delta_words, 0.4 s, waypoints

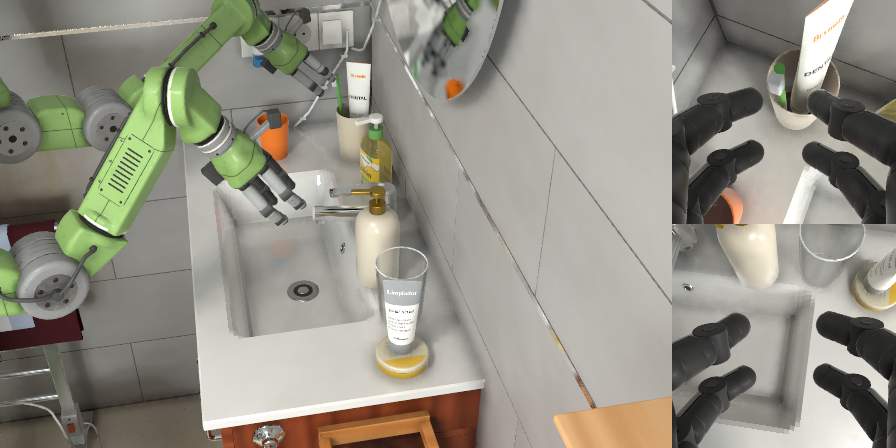R -100 759 1115, 54 82 19, 33 0 -94, 38, tips 19 -27 147, 18 27 146, -18 27 147, -18 -27 147. L -57 808 1615, 57 74 35, 52 0 -85, 25, tips 18 21 146, 18 -20 147, -18 -20 147, -18 20 146. Camera 999, -2 59 81, 100 3 0

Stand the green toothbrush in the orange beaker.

R right 0t500501500i500500500m500500500r500500500 L right 10 down 41 away 9 close 2t500499500i500501500m500501500r500500500
